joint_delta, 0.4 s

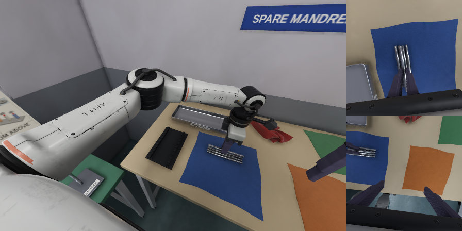R joints 114 62 -98 110 -75 99 -132, 411 -299 1030, 0 0 -100, 0 -100 0, 128. L joints 94 -2 -103 62 -80 80 -25, 512 -45 889, 0 0 -100, -100 -3 0, 11. Torso joints 352. Base. Head 25 40. Camera 147 36 1330, 69 32 -64, 42 -91 0

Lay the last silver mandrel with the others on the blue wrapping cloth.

R500500500500500500500500 L494500497501496493501489 B500500500
